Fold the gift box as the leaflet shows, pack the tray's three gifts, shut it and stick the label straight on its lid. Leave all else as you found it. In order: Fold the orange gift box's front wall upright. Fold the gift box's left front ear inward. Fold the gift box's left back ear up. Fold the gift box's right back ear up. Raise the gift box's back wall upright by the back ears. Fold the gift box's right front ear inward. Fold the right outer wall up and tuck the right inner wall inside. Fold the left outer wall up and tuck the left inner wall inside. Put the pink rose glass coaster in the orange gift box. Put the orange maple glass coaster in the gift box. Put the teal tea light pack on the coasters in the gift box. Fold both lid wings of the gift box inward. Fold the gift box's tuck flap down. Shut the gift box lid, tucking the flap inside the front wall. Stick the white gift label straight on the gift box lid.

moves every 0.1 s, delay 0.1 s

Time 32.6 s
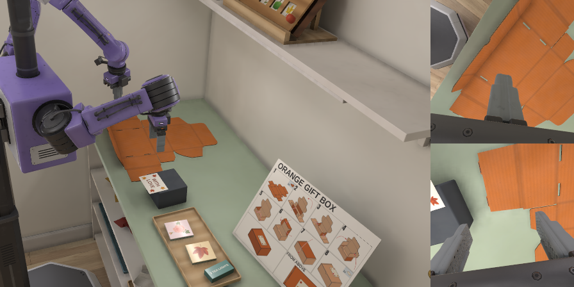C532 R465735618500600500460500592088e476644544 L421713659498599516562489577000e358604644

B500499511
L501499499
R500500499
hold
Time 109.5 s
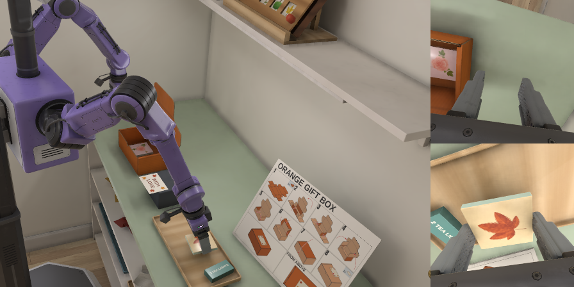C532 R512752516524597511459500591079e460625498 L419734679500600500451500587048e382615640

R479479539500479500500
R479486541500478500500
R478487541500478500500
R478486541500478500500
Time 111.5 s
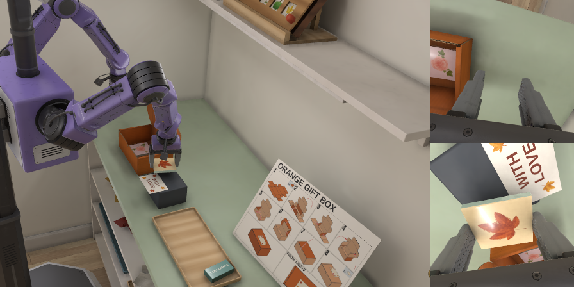C532 R474740596493597525404500473079e470628523 L420734679500600500451500587048e382615640

R476501548501479500500
R475502551500485500500
R474503554500491500500
R473505556
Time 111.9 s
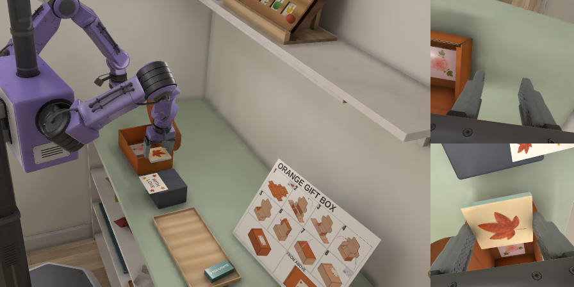C532 R466741614488597522412500453079e472632539 L420734679500600500451500587048e382615640

R473508555501498500500
R479523543
R487540528e497529538
R495549514
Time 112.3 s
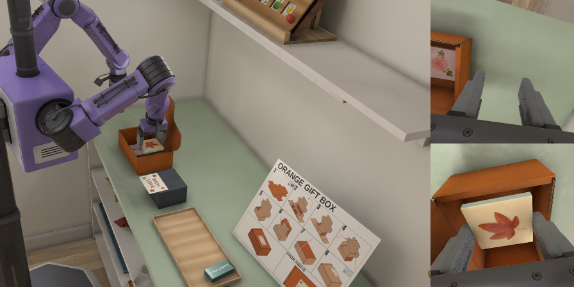C532 R458749631488597522413500451079e469639557 L419734679500600500451500587048e382615640

R499548505
R501538500
R501528499
R501516499
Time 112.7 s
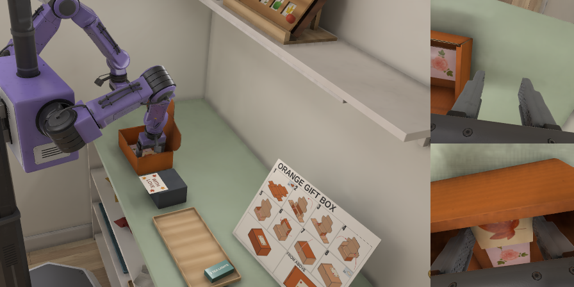C532 R457764633488597523413500451079e470649564 L420734679500600500451500587048e382615640

hold
hold
hold
R500500500500500500510
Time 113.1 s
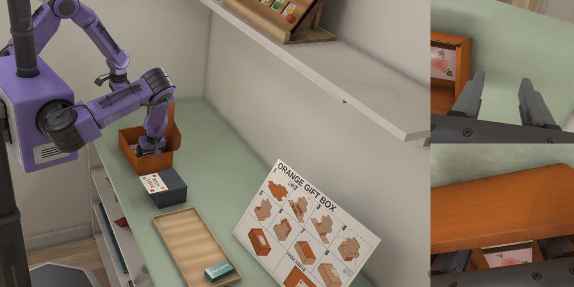C532 R457766633488597523413500451079e470650565 L419734679500600500451500587048e382615640

hold
R500500500
hold
R500491500
R499471499
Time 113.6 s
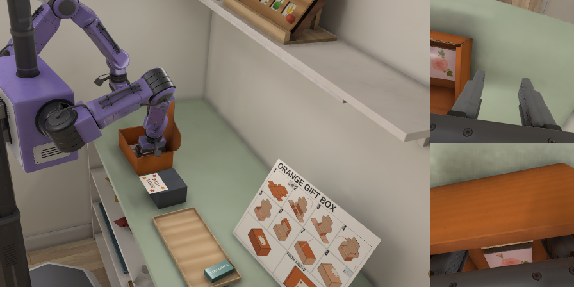C532 R458766633488597523413500451089e470649565 L419734679500600500451500587048e382615640

R499452498500501500500
R500443496
R504447487500504500500
R513461472500508500500e502471461
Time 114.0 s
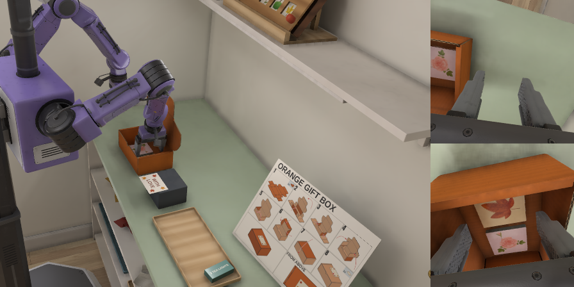C532 R458749632488597523412501452089e468637556 L419734679500600500451500587048e382615641

R522477457500512501500e504475456
R527490448499515501500e503480455
R528496444499516501500e500482457
R527499443499517500500e498485457
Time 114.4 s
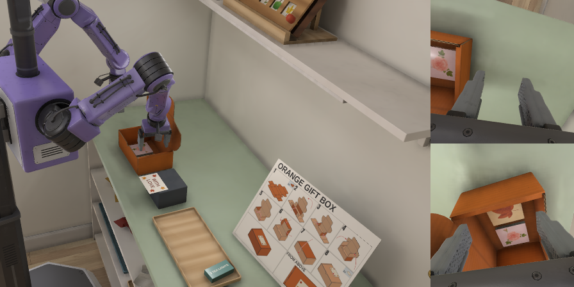C532 R465740616492596525406500467089e469628540 L420734679500600500451500587048e382615641

R527500444500517500500e496486457
R526501443499517500500e495488458
R527501443499516500500e493490458
R527501442499516500500
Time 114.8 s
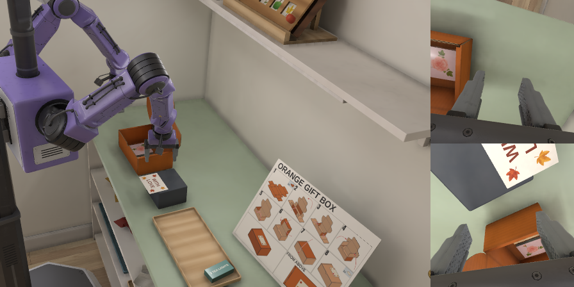C532 R474740595497596526401500488089e466624523 L419734679500600500451500587048e382615641

R526501443499516500500
R526501443499517500500
R526501443499517500500
R527501442499517500500
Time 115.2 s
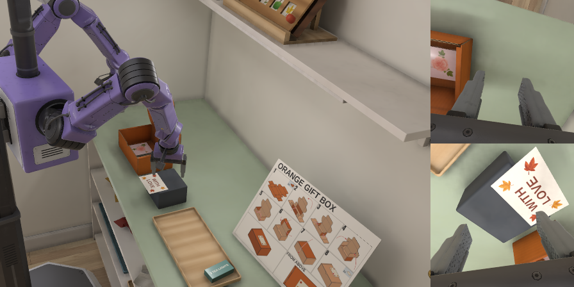C532 R483740574502596526400500509089e461622508 L419734679500600500451500587048e382615641

R527501442499517500500
R528502443499517500500
R529504444499516500500e487497482
R530504444499516500500e489491498
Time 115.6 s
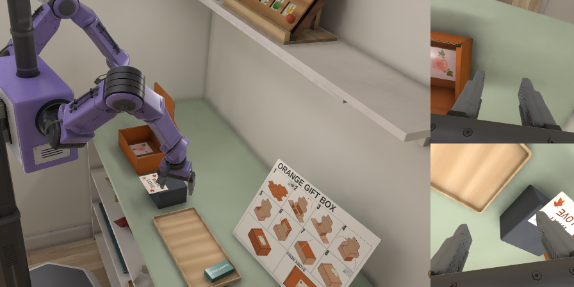C532 R492740552507596526404500530089e455622495 L419734679500600500451500587048e382615641

R531504444499517500500e492489507
R531503444499517499500e496493506
R530503444499517499500e499498501
R530504444499517500500e501503496
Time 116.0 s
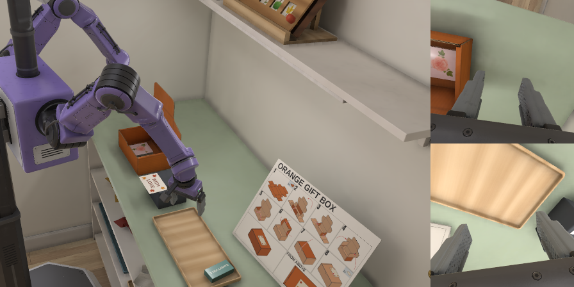C532 R503742532512596523413499549089e453620496 L419734679500600500451500587048e382615641

R530504444499516500500e503507493
R530504445499516500500e504509492
R529503446500516500500e507509495
R528504446500516500500e510510499
